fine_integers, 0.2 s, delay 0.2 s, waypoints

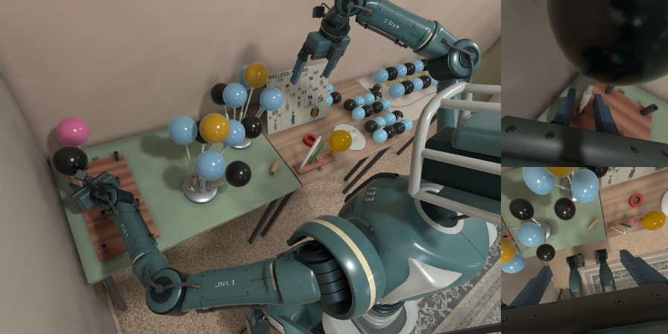R 477 -54 469, 0 0 -100, 0 -100 0, 110. L 629 566 78, 79 36 -50, 41 -91 1, 29. Base. Camera 43 534 908, 41 -47 -78, -51 -83 23
47730,-5408,46859,-31402,32,-10,11000,62911,56580,7775,-24940,-5452,-14471,2859,0,0,0

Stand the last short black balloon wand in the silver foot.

47745,-5421,46875,-31402,31,-10,11000,62800,56487,7739,-24940,-5452,-14470,659,-12,-18,4
